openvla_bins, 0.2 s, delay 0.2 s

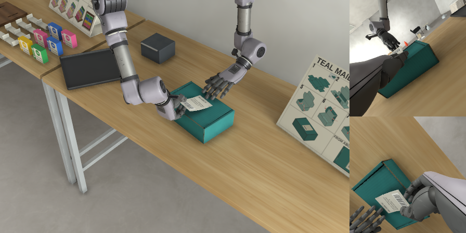R 30 -46 1510, 54 -29 79, -18 88 45, 19, tips 15 30 125, 22 63 125, 5 64 126, -11 40 66, -27 38 60. L 186 -90 1667, -23 84 49, 73 -19 66, 25, tips 56 -104 74, 30 -142 98, 5 -146 110, -20 -141 101, -44 -122 86. Base. Camera 1915, 0 -74 -67

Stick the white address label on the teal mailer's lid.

128 128 128 128 128 128 51 128 128 128 128 128 128 128 128 128 128 128 128 128 128 128 129 127 128 128 128 128 65 128 128 128 128 128 128 128 121 122 128 128 128 128 128 128 128 128 128
